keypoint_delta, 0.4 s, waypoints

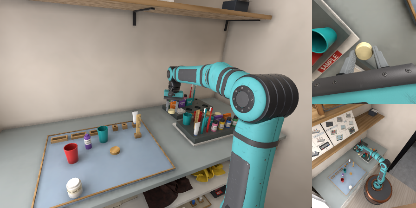R 122 454 910, -1 100 -1, -100 -1 8, 43. Camera 557, 2 42 91, 100 -5 0

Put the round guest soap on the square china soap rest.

R560514595499500502508501501
